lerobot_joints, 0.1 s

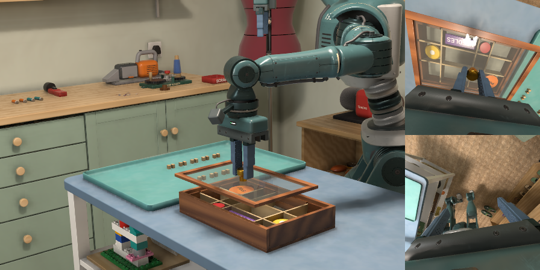R joints 138 53 -109 115 -56 97 -121, 355 -217 322, 0 0 -100, 0 -100 0, 110. L joints 99 100 -101 72 -91 87 22, 273 695 107, 0 0 -100, 76 -65 0, 25. Torso joints 402. Base. Camera 55 1935 495, 23 -94 -24, -97 -23 -3
{"right_j1.pos": 138.2, "right_j2.pos": 52.7, "right_j3.pos": -109.3, "right_j4.pos": 115.1, "right_j5.pos": -56.2, "right_j6.pos": 96.6, "right_j7.pos": -120.6, "right_grip.pos": 100, "left_j1.pos": 99.0, "left_j2.pos": 100.0, "left_j3.pos": -100.9, "left_j4.pos": 72.1, "left_j5.pos": -90.8, "left_j6.pos": 87.3, "left_j7.pos": 22.0, "left_grip.pos": 23, "t1.pos": 402.4, "forward.pos": 0.0, "left.pos": 0.0, "turn_left.pos": 0.0}

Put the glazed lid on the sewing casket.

{"right_j1.pos": 138.2, "right_j2.pos": 52.7, "right_j3.pos": -109.3, "right_j4.pos": 115.0, "right_j5.pos": -56.2, "right_j6.pos": 96.6, "right_j7.pos": -120.6, "right_grip.pos": 100, "left_j1.pos": 100.0, "left_j2.pos": 101.4, "left_j3.pos": -101.4, "left_j4.pos": 71.0, "left_j5.pos": -91.5, "left_j6.pos": 87.6, "left_j7.pos": 19.6, "left_grip.pos": 0, "t1.pos": 402.1, "forward.pos": 0.0, "left.pos": 0.0, "turn_left.pos": 0.0}
